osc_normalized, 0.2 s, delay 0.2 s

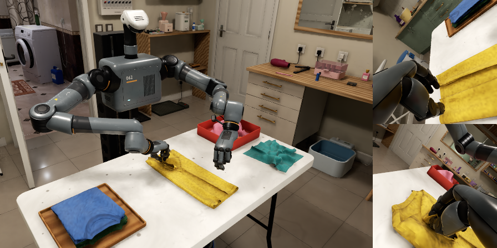R 403 -94 38, -3 31 -95, -7 95 31, 0, tips 17 44 121, 24 58 124, 6 55 123, -14 43 56. L 678 -5 113, 14 0 -99, -34 94 -5, 30, tips 17 -24 124, 26 -70 124, 6 -70 125, -13 -40 67. Base. Camera 1250 -775 735, -64 63 -43, 69 73 4

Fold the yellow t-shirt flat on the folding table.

[0.000, -0.008, -0.004, -0.031, -0.001, 0.007, 0.99, -0.003, -0.056, 0.017, 0.006, 0.036, 0.010, 0.000, 0.026, 0.007, -0.001, -0.007, 0.022, 0.000, 0.000, 0.000, 0.000, 0.000, 0.000, 0.38, 0.000, 0.000, 0.000, 0.000, 0.000, 0.000, 0.000, 0.000, 0.000, 0.000, 0.000, 0.000, 0.000, 0.000, 0.000]
